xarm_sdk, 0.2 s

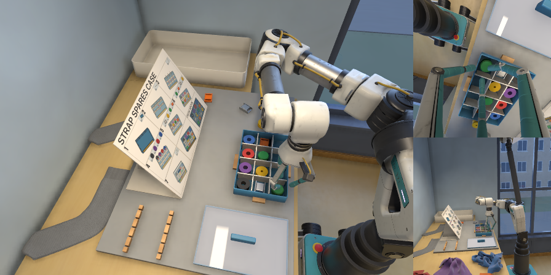R 328 -76 75, 0 0 -100, 98 -18 0, 32, tips 0 -24 198, 19 11 198, -19 11 198. Base. Camera 464 353 816, 14 -60 -79, -98 -18 -3
arm.set_servo_cartesian([327.6, -76.2, 75.1, -179.9, 0.1, 79.5])
arm.set_gripper_position(158)
arm.move_thumb(0.0, -24.1, 198.1)
arm.move_index(18.8, 11.2, 197.8)
arm.move_middle(-19.0, 10.9, 197.7)
base.move(0.0, 0.0, 0.0)

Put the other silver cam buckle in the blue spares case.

arm.set_servo_cartesian([348.0, -130.0, 83.9, -179.9, 0.1, 76.2])
arm.set_gripper_position(201)
arm.move_thumb(0.0, -27.6, 199.5)
arm.move_index(24.6, 14.3, 199.6)
arm.move_middle(-23.7, 13.9, 199.4)
base.move(0.0, -0.1, 0.0)
